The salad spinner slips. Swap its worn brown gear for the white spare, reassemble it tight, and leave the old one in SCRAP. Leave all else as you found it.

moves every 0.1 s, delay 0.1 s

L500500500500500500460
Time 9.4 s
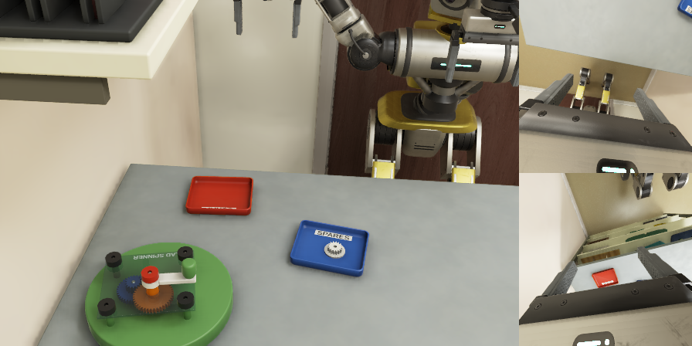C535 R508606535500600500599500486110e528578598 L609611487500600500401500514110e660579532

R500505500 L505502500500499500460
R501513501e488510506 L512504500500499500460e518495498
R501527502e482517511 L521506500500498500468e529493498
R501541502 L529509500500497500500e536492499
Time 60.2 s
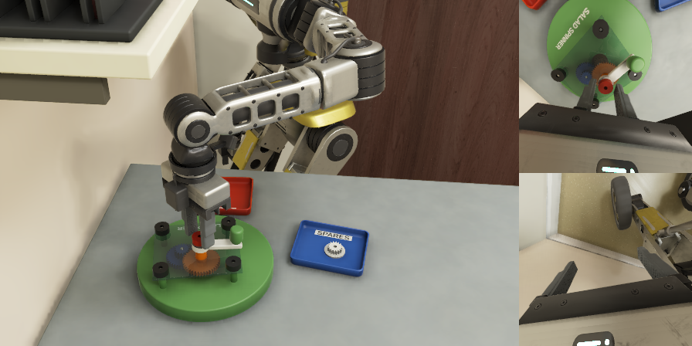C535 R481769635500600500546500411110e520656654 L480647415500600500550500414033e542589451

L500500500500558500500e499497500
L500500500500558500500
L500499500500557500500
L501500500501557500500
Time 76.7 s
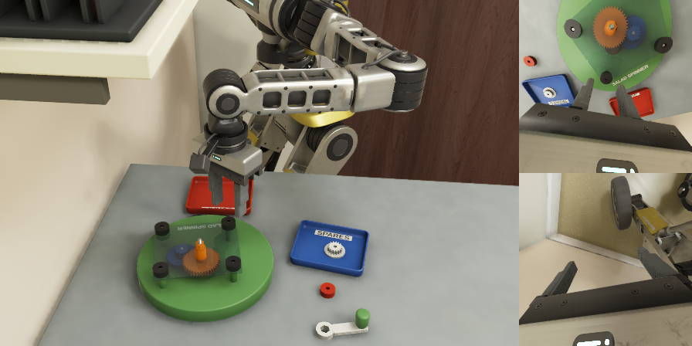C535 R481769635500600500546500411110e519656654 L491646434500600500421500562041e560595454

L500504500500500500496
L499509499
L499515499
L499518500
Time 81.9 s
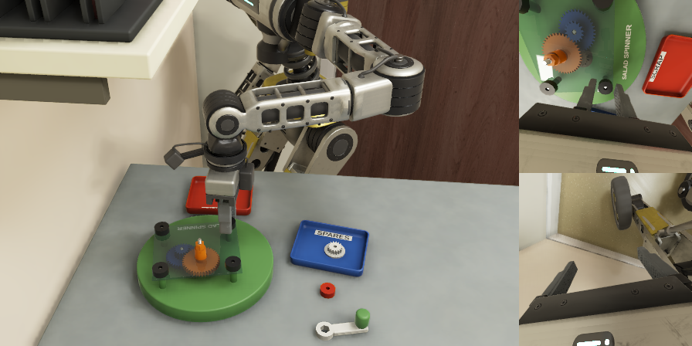C535 R481769635500600500546500411110e520656654 L490654434500600500513500599033e560597454

L500500500500504500500
L500500500500525500500
L500500500500546500500
L500500500500555499500
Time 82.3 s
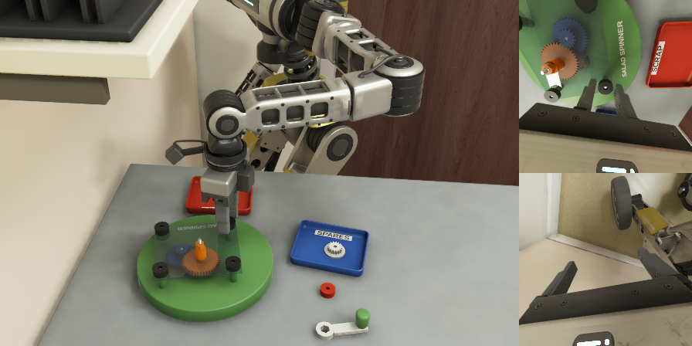C535 R481769635500600500546500411110e520656654 L490654434500600500547500588033e560597454

L501500500500557499500
L500500500500558500500
L500500500500558500500
L500500500500558500500
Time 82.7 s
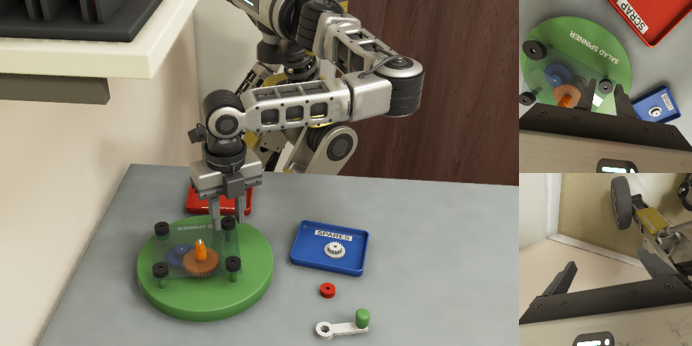C535 R481769635500600500546500411110e520656654 L490655434500600500598500520033e559597454

L500500500500557500500
L500500500500557500500
L500500500500558500500
L500500500500558500500
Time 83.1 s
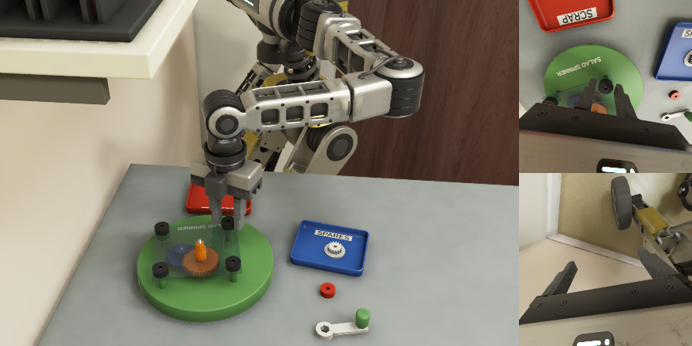C535 R481769635500600500546500411110e520656654 L490655434500600500571500430033e560597454

L500500500500557500500
L500500500500557500500
L501500500500558499500
Re500500500 L500500500500558500500e499496500
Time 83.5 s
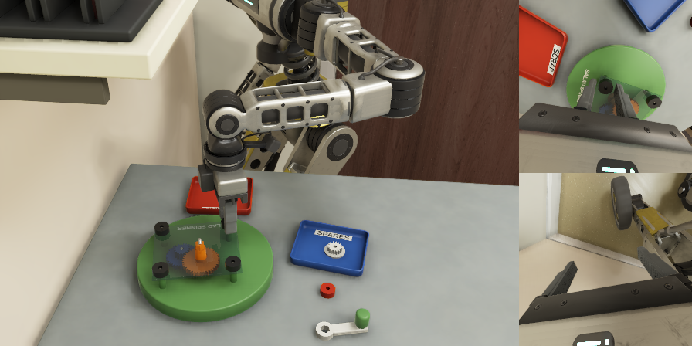C535 R481769635500600500546500411110e520656654 L490654434500600500503500400033e560598454

L499500500501557500500
L500499500500558500500
L501501500500558500500
L500500500500558500500
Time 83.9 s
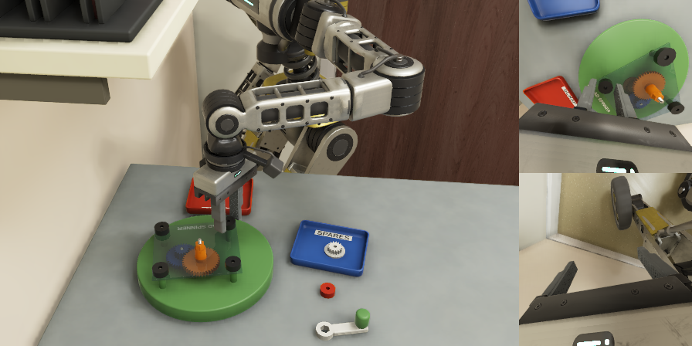C535 R481769635500600500546500411110e520656654 L490655434500600500426500433033e560597454

L500500500500558500500
L500500500500557499500
L500500500500557499500
L500500500500558500500
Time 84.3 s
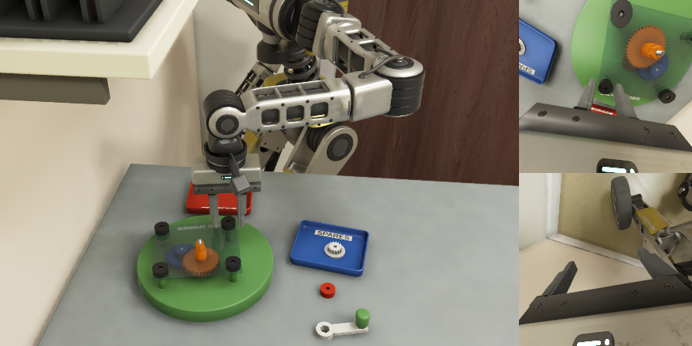C535 R481769635500600500546500411110e520656654 L490654434500600500403500525033e559597454

L500500500501554500500
L500500500500533500500
L500500500500512500500
hold
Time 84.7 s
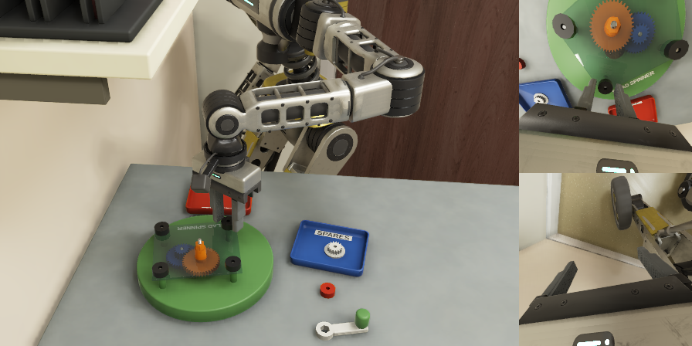C535 R481769635500600500546500411110e520656654 L490654434500600500421500562033e560597454

hold
L500500500500499500467
hold
hold
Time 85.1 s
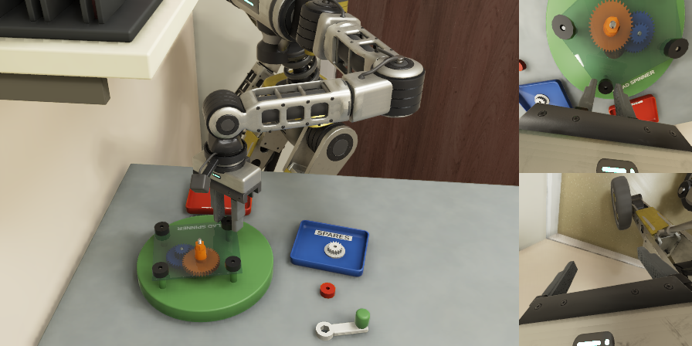C535 R481769635500600500546500411110e520656654 L490654434500600500421500561024e560597454

hold
L500500500500496500500
L500500500500476500500
L500500500500454500500
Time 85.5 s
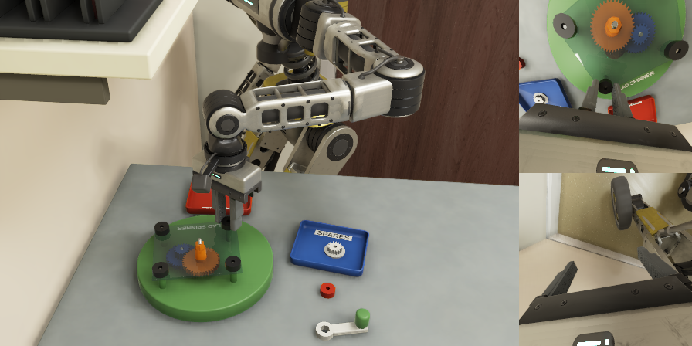C535 R481769635500600500546500411110e520656654 L490654434500600500408500539024e560597454

L500500500500445500500
L500500500500443500500
L500500500500442500500
L500500500500442500500
